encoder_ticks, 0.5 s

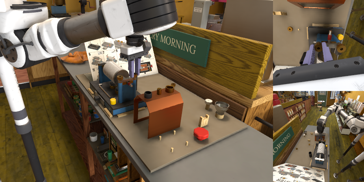R joints 40 108 -90 129 -76 79 146, 578 161 174, 1 1 -100, -85 -52 -1, 22. Torso joints 664. Base. Camera 395 -601 494, 22 86 -46, 97 -23 2
2503,3279,1030,3512,1184,2945,3707,22,664,0,0,2048

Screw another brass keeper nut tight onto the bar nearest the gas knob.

2501,3296,1020,3509,1199,2929,3860,35,664,0,0,2048
